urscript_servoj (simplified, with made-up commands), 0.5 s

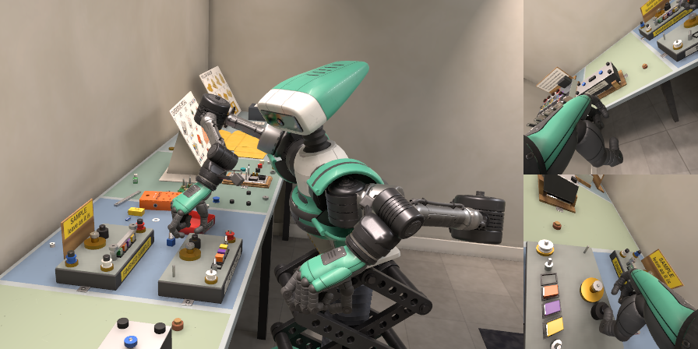R joints 130 23 -99 119 71 -70 79, 458 76 75, 0 -1 -100, 91 41 0, 15, tips 17 26 106, 17 68 108, 6 44 69, -10 41 61, -22 40 55. L joints 96 136 -63 105 125 -75 -36, 283 580 167, 1 0 -100, -99 16 -1, 23, tips 16 -20 107, 17 -73 108, 6 -43 74, -10 -40 66, -22 -39 60. Torso joints 115. Base. Camera 545 1279 663, -21 -92 -33, -98 20 5
right: servoj([2.2687, 0.3934, -1.7214, 2.0753, 1.2454, -1.2248, 1.3736])
right: rq_move(214)
right: set_thumb([0.017, 0.026, 0.106])
right: set_index([0.017, 0.068, 0.108])
right: set_middle([0.006, 0.044, 0.069])
right: set_ring([-0.010, 0.041, 0.061])
right: set_little([-0.022, 0.040, 0.055])
left: servoj([1.6824, 2.3689, -1.0992, 1.8353, 2.1812, -1.3059, -0.6274])
left: rq_move(193)
left: set_thumb([0.016, -0.020, 0.107])
left: set_index([0.017, -0.073, 0.108])
left: set_middle([0.006, -0.043, 0.074])
left: set_ring([-0.010, -0.040, 0.066])
left: set_little([-0.022, -0.039, 0.060])
set_torso([0.115])
set_base([0.000, 0.000, 0.0000])

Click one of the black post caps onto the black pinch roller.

right: servoj([2.2598, 0.3747, -1.7556, 2.0544, 1.2178, -1.1949, 1.3837])
right: set_thumb([0.017, 0.025, 0.107])
right: set_middle([0.006, 0.043, 0.074])
right: set_ring([-0.010, 0.041, 0.064])
right: set_little([-0.022, 0.040, 0.058])
left: servoj([1.6802, 2.3646, -1.0960, 1.8303, 2.1818, -1.3076, -0.6265])
left: rq_move(194)
left: set_index([0.016, -0.074, 0.108])
left: set_middle([0.006, -0.044, 0.074])
left: set_little([-0.021, -0.039, 0.060])
set_torso([0.114])
set_base([0.000, 0.000, -0.0001])
